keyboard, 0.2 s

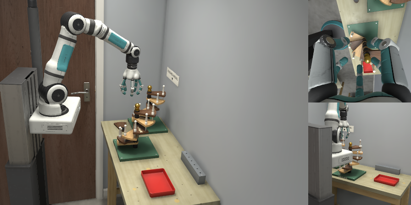R -97 661 1759, 0 100 1, 72 1 -69, 73, tips 0 -51 147, 40 -13 147, 24 33 147, -24 33 147, -39 -13 147. Base. Camera 1017, 3 38 92, 100 -7 0

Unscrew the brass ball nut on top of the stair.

> d11 f3 s14 e18 x21 thumb 0 8 0 index -7 2 0 middle -4 -6 0 ring 4 -6 0 little 7 2 0
